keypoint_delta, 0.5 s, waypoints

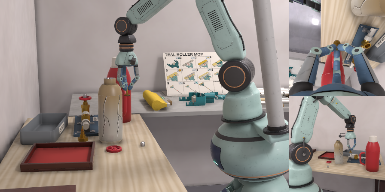R -72 258 1594, 1 100 0, -98 1 18, 4, tips 0 -10 146, 9 5 146, -8 4 146. Base. Camera 1227, 0 18 98, 100 0 0

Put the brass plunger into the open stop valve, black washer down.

R384490520493500497504499502t500504498i494497496m507496496 B500500500
